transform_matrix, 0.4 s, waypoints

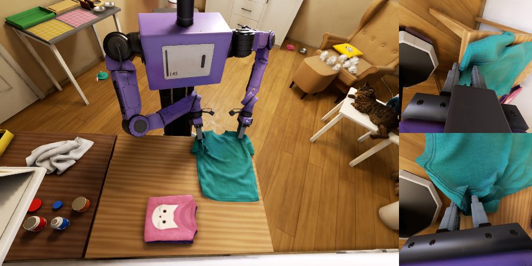R 217 66 24, 54 8 -84, 84 -13 53, 26. L 255 304 23, 47 -21 -86, 84 -20 51, 26. Base. Camera 743 -157 883, -52 22 -82, 25 96 10
right matrix: 0.067 0.839 0.540 0.217 0.988 -0.130 0.079 0.066 0.137 0.529 -0.838 0.024; gripper: 0.026
left matrix: 0.276 0.839 0.469 0.255 0.957 -0.198 -0.210 0.304 -0.084 0.507 -0.858 0.023; gripper: 0.026
base: 0.000 0.000 0.000

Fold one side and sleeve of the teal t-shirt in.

right matrix: 0.076 0.839 0.539 0.196 0.987 -0.142 0.081 0.052 0.144 0.526 -0.838 0.054; gripper: 0.030
left matrix: 0.325 0.832 0.450 0.240 0.944 -0.254 -0.212 0.323 -0.062 0.494 -0.868 0.064; gripper: 0.030
